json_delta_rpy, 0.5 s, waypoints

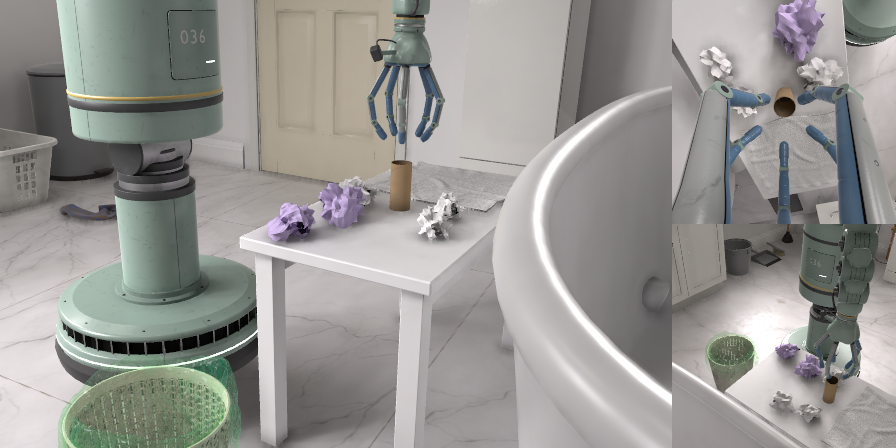R 433 269 607, 0 0 -100, -33 94 0, 70, tips 0 -42 191, 39 -13 191, 24 33 191, -24 33 191, -39 -13 191. Camera 985 -906 856, -49 81 -32, 85 52 1

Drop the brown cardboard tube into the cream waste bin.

{"arm": {"position": {"x": 5.5, "y": -7.2, "z": -45.3}, "grip": 0.37, "thumb": {"thumb_x": 0.0, "thumb_y": 2.8, "thumb_z": 0.0}, "index": {"index_x": -1.2, "index_y": 0.7, "index_z": 0.1}, "middle": {"middle_x": -0.5, "middle_y": -1.3, "middle_z": 0.1}, "ring": {"ring_x": 0.5, "ring_y": -1.3, "ring_z": 0.1}, "little": {"little_x": 1.2, "little_y": 0.7, "little_z": 0.1}}}
